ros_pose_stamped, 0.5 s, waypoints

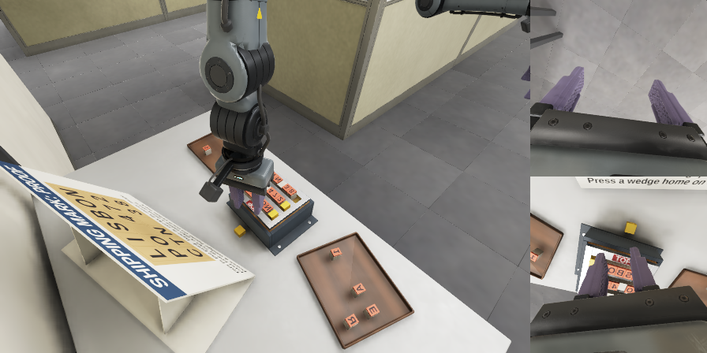R 61 -658 121, 0 0 -100, -99 -15 0, 34. L 532 -58 217, 0 0 -100, 0 100 0, 94. Camera 257 -915 561, -34 57 -74, 87 50 -2
right_pose: {position: {x: 0.0612, y: -0.6583, z: 0.1209}, orientation: {x: -0.758, y: 0.652, z: 0.000, w: 0.002}}
right_gripper: {position: 0.0337}
left_pose: {position: {x: 0.5317, y: -0.0576, z: 0.2170}, orientation: {x: 0.000, y: 1.000, z: 0.000, w: 0.000}}
left_gripper: {position: 0.0940}

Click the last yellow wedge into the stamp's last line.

right_pose: {position: {x: 0.0362, y: -0.6794, z: 0.0429}, orientation: {x: -0.601, y: 0.800, z: 0.002, w: 0.000}}
left_pose: {position: {x: 0.5314, y: -0.0576, z: 0.2172}, orientation: {x: -0.003, y: 1.000, z: 0.000, w: 0.000}}
